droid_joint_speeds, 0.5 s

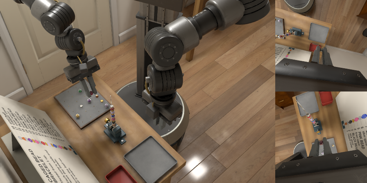R joints 93 16 -105 102 -53 -10 -68, 531 -10 187, 19 36 -91, 88 -47 0, 15. L joints 112 26 -122 79 -71 23 118, 610 281 277, 0 -1 -100, 40 92 -1, 11. Torso joints 832. Base. Camera 1091 430 1045, -57 -26 -78, -41 91 0

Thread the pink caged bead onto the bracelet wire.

[0.28, -0.33, 0.13, -0.31, -0.14, 0.33, 0.16, 0.92, 0.01, 0.00, 0.00, -0.01, 0.00, 0.01, 0.00, 1.00, -0.004, 0.000, 0.000, 0.000]
